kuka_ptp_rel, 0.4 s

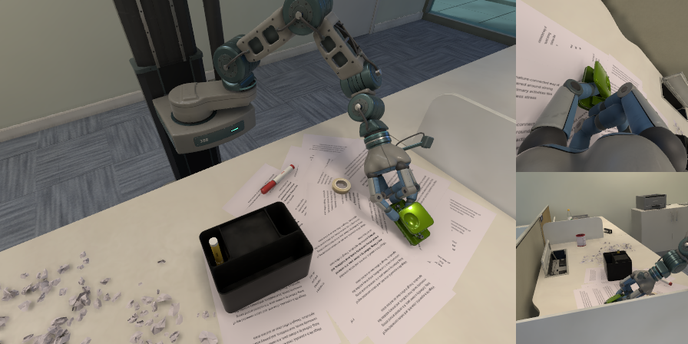R joints -71 39 46 97 37 -8 122, 696 281 60, 81 -19 -55, -21 -98 4, 20, tips 0 -15 158, -14 0 122, 0 24 160, 23 0 95. Torso joints 469. Camera 869 -182 594, -62 32 -72, 49 87 -4

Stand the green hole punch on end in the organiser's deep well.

PTP_REL {A1 6.14, A2 -0.93, A3 -13.12, A4 8.36, A5 -8.26, A6 4.32, A7 -30.07}
GRIP(3.5)
SET_thumb({thumb_x 0.0, thumb_y 4.2, thumb_z -3.0})
SET_middle({middle_x 0.0, middle_y -2.7, middle_z -0.4})
